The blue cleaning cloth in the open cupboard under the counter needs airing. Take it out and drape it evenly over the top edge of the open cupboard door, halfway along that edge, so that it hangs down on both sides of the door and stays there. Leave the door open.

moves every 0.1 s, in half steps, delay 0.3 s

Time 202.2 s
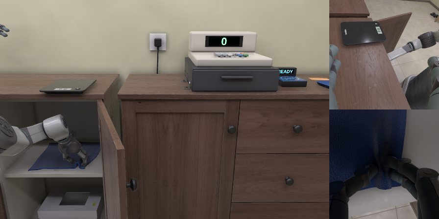C517 R408651527519590540598483490012t500483645i512508647m488515647e390572412 L330508531580547462466483407126t500575645i512426647m488426647e220535510

Rt500505500i500495499m500498499
Rt500506500
Rt500509496i500490496m500492497
R500498490501498506500t500521488i500480489m500481492
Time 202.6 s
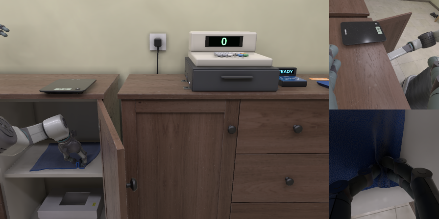C517 R408651527520590540598483490004t500487646i512505648m488511647e390572412 L330508531580547462466483407126t500575645i512426647m488426647e220535510

R501490484503496509500t500531479i500471482m500473486
R503480478507496512500t500532478i500470481m500475486e532514466
R503474478508494513500t500532479i500471482
R500474478507492514500
R501474481507492514500
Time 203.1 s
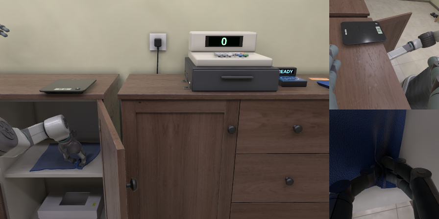C517 R408650526515590542599487492000t500490645i512504647m488506645e394574407 L330508531580547462466483407126t500575645i512426647m488426647e220536510

R503478485507494512500
R502484487504496508500
R498490492
R501494496
